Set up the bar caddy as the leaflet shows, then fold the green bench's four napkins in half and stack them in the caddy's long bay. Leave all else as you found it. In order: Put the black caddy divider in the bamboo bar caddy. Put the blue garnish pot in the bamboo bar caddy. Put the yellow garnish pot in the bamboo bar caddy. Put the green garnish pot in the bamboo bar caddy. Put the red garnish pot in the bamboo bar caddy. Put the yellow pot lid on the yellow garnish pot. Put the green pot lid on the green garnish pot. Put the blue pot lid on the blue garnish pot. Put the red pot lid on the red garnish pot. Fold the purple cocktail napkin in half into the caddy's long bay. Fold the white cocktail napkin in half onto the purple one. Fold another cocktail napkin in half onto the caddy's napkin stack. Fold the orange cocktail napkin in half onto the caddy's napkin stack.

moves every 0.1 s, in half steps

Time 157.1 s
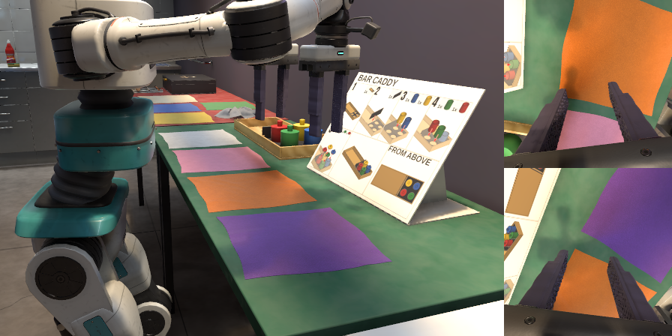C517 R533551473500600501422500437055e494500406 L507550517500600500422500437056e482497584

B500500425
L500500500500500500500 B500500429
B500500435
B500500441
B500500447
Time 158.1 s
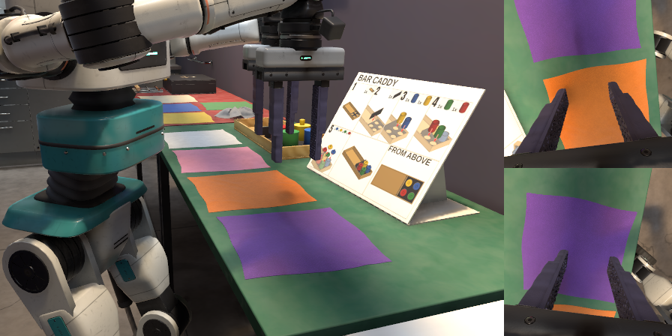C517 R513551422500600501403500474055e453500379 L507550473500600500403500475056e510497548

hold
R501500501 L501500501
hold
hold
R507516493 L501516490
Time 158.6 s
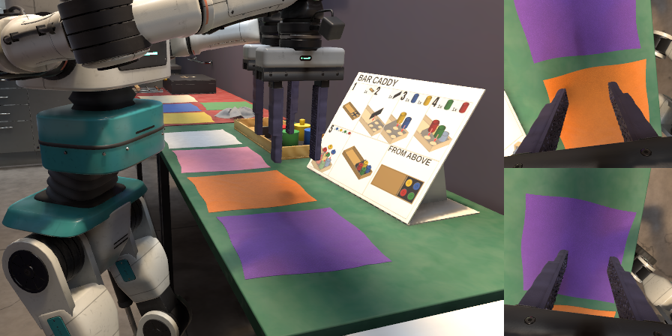C517 R513551422500600500403500474055e453500379 L507550474500600500403500475056e510497548

R514534486 L504534479
R520550480 L507550467
R524558479 L507558462
R527566476 L507564459
R527568476 L507566459
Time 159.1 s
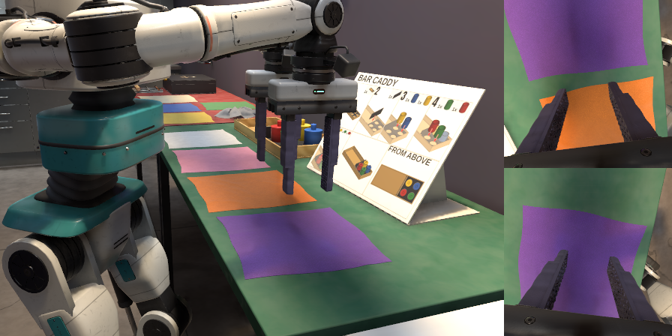C517 R518564417500600500403500474055e454506379 L508564465500600500403500475056e510504540

R523572480499502499500 L505570466
R517572486 L506572475
R507566493 L504568487e497528489
R503556497 L501558496
R501542499 L500544500
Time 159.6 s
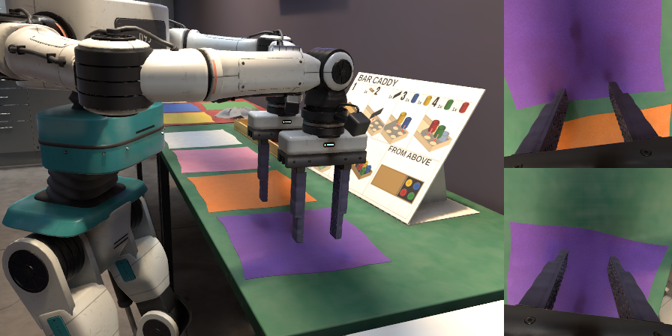C517 R522583413500600500403500475055e455514380 L510582459500600500403500475056e509513534

R500530500 L500532500
R500514500 L500514500
L500504500
hold
hold
R500504500 L500504500
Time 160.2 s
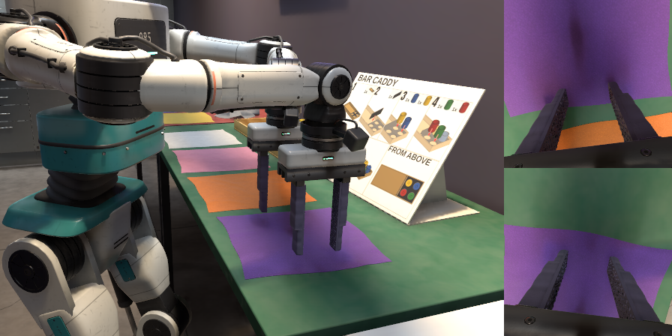C517 R522587413500600500403500475055e455516380 L510587459500600500403500475056e509515534

R500510500 L501508501
R500516500 L501514501
R501518501 L503518500
R501518501 L503520500
R501518501 L503518500
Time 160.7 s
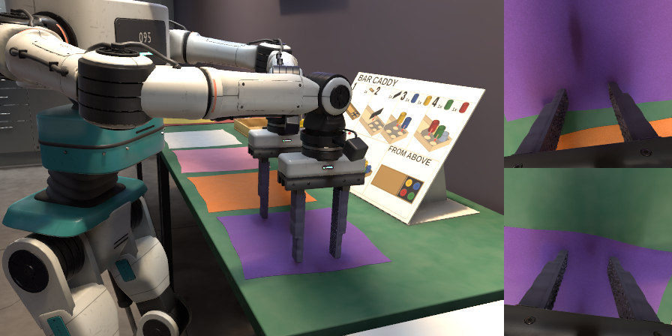C517 R522591413500600500403500475055e455518381 L510591459500600500403500475056e508517534

R500514500 L501514501
R500510500 L501512501
R501510499501502501500
hold
hold
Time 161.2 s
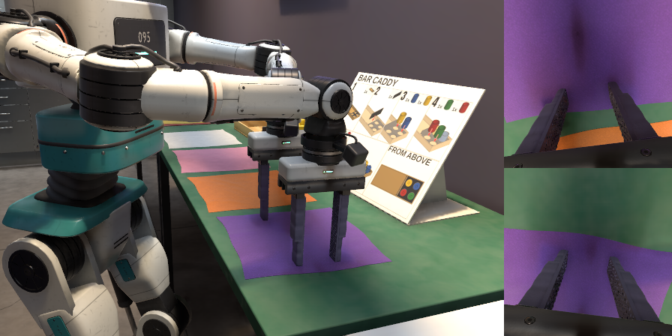C517 R522592414500600500403500476055e455518381 L510591459501600500403501475056e508518534

R500506500 L501508501
R500504500 L501504501
hold
L501504501500500500500
R501504499500500500493 L501504501500500500492
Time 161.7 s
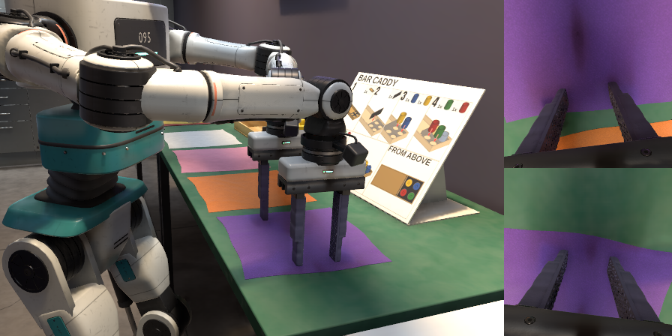C517 R522592414500600500403500476055e455518381 L510591459501600500403501475056e508518534

hold
hold
hold
hold
R500504500
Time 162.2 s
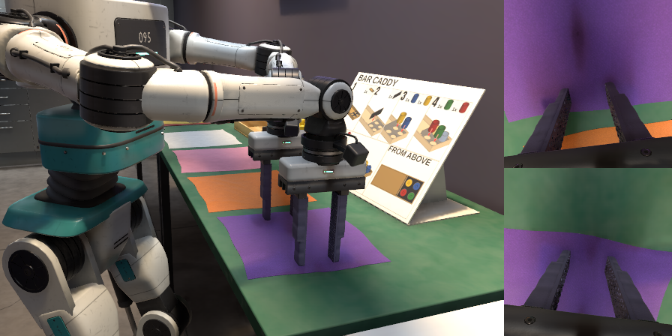C517 R522592414500600500403500476049e455518381 L510591459501600500403501475048e508518535

R500504500500500500493 L500504500501500501494
hold
hold
R500504500500500500494 L499504499500500500493
hold
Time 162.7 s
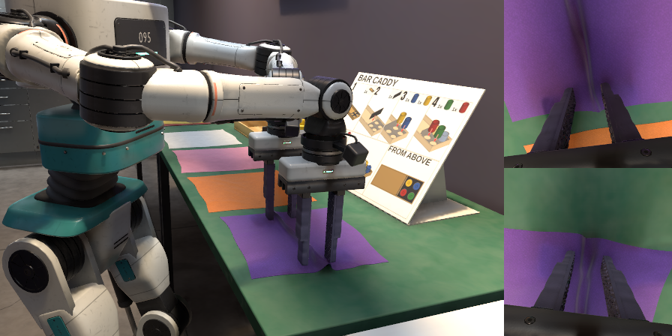C517 R522592414500600500403500476037e455518381 L511591459501600500403501475036e508518534

hold
R500504500501500499493 L500504500499500501495
hold
R500504500500500500500
R500504500500500500495 L499504501500500500493
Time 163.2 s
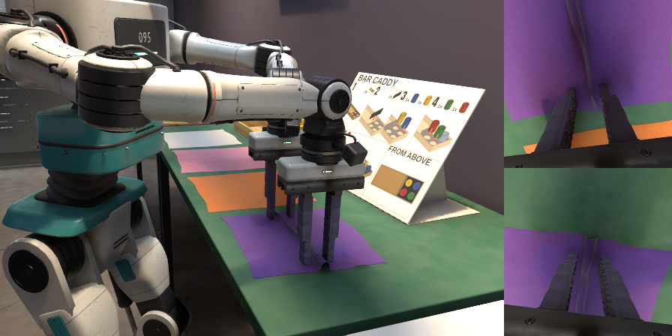C517 R522592414500600500403500476030e455518381 L511591459501600500403501475031e508518535

hold
R503504500
R503504500500500500493 L499504501501500501494
hold
hold
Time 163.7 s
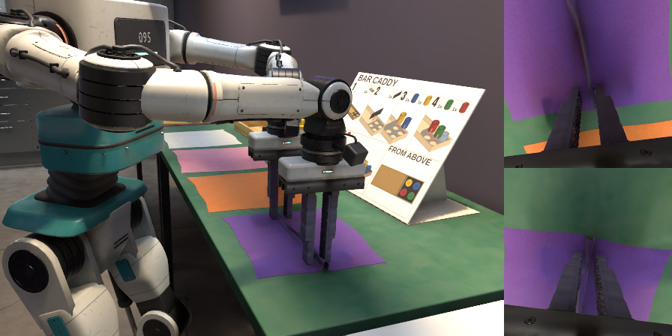C517 R522592414500600500403500476019e455518381 L511591459501600500403501475019e508518534

R500504500500500500493 L500504500500502500493
hold
hold
R500504500501500499496 L500504500501500501495
hold
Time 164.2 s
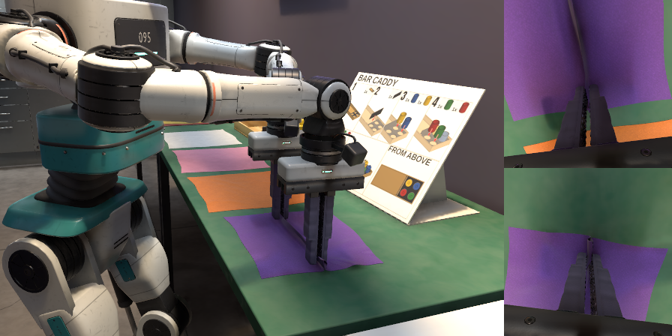C517 R522592414501600500403501476007e455518381 L510591459500600500403501476006e508518534

hold
R503504500
R503504500500500500495 L501504501500498500495
hold
L501504501500500500500
hold
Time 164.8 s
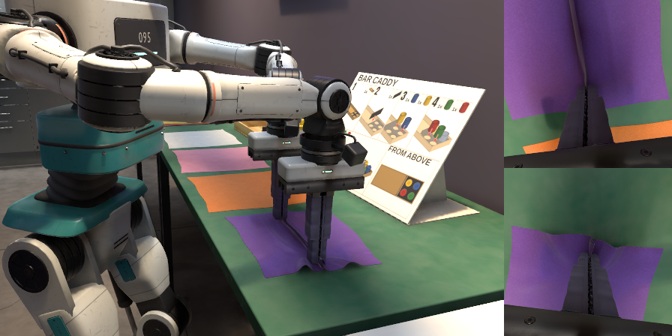C517 R522592414500600500403501475002e455518381 L510591459500600500403500475002e508518534

hold
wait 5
R501494499 L501494501
R500484500 L501482501
R500470500 L500470500
R499462501 L499464499
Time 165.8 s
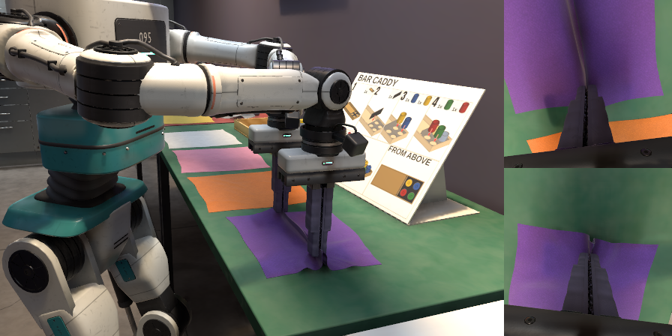C517 R522588414501600500403501476002e454517380 L510588459500600500403500475002e508516535

R500460500 L500460500
R500460500 L500458500e503470500
R499458501 L500460500
R499458501e504476501 L499460499
R500458500 L499458499
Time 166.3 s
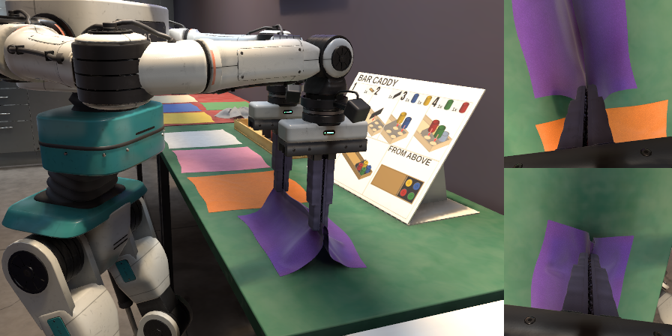C517 R522577414501600500403501476002e454512380 L510576459500600500403500475002e509509535

R500460500 L500460500
R500460500 L500460500
R500458500 L500458500
R500458500 L500458500
R500458500 L500460500
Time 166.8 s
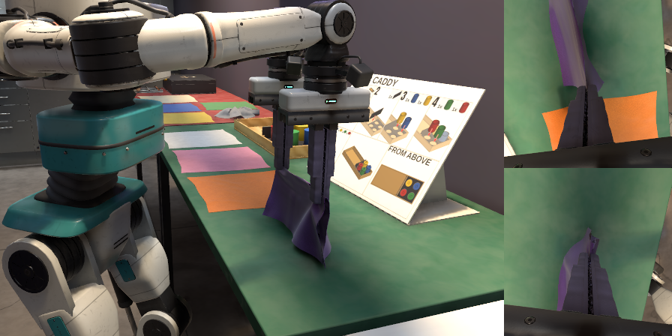C517 R522564414501600500403501476002e455506380 L510564459500600500403500475002e509504534

R500460500 L500460500
R500458500 L500458500
R500458500 L499460499
R500460500 L500460500
R500466500 L500464500
